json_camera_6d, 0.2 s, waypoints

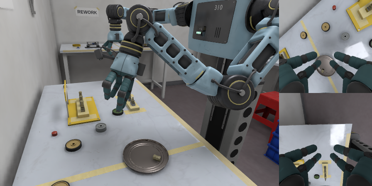R -130 -201 931, -4 92 39, 94 -10 33, 34, tips 19 -25 110, 19 25 110, -19 20 131, -19 -19 131. L -67 27 462, -30 94 13, 11 -10 99, 34, tips 19 25 110, 19 -25 109, -19 -19 131, -19 19 131. Base. Camera 343, 4 -92 -40
{"right": {"position": [-0.130, -0.201, 0.931], "rotation": [-0.347, -0.380, 0.857, 0.937, -0.104, 0.333], "gripper": 0.034, "thumb": [0.019, -0.025, 0.110], "index": [0.019, 0.025, 0.110], "middle": [-0.019, 0.020, 0.131], "ring": [-0.019, -0.019, 0.131]}, "left": {"position": [-0.067, 0.027, 0.462], "rotation": [-0.947, -0.312, 0.074, 0.110, -0.100, 0.989], "gripper": 0.034, "thumb": [0.019, 0.025, 0.110], "index": [0.019, -0.025, 0.109], "middle": [-0.019, -0.019, 0.131], "ring": [-0.019, 0.019, 0.131]}, "base": [0.000, 0.000, 0.000]}

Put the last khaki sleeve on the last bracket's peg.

{"right": {"position": [-0.130, -0.201, 0.931], "rotation": [-0.347, -0.381, 0.857, 0.937, -0.105, 0.333], "gripper": 0.034, "thumb": [0.019, -0.025, 0.110], "index": [0.019, 0.025, 0.110], "middle": [-0.019, 0.020, 0.131], "ring": [-0.019, -0.020, 0.131]}, "left": {"position": [-0.032, 0.058, 0.444], "rotation": [-0.964, -0.160, 0.211, 0.236, -0.158, 0.959], "gripper": 0.034, "thumb": [0.019, 0.025, 0.110], "index": [0.019, -0.025, 0.109], "middle": [-0.019, -0.019, 0.131], "ring": [-0.019, 0.019, 0.131]}, "base": [0.000, 0.000, 0.000]}
